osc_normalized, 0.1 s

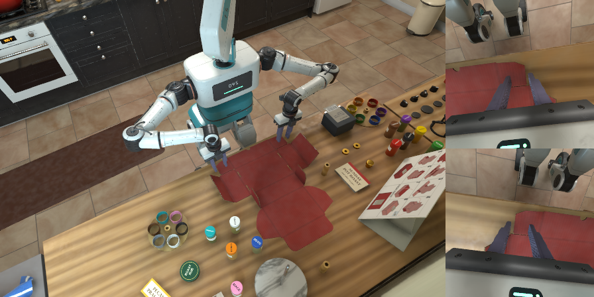R 340 -189 32, 0 8 -100, 0 100 8, 44. L 342 169 31, 0 -9 -100, 1 100 -9, 44. Base. Camera 1053 -449 1166, -56 22 -80, 46 89 -7

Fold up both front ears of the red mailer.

[0.004, 0.007, -0.031, 0.000, 0.000, 0.000, 0.31, 0.001, -0.001, -0.028, 0.000, 0.000, 0.000, 0.32, 0.000, 0.000, 0.000]
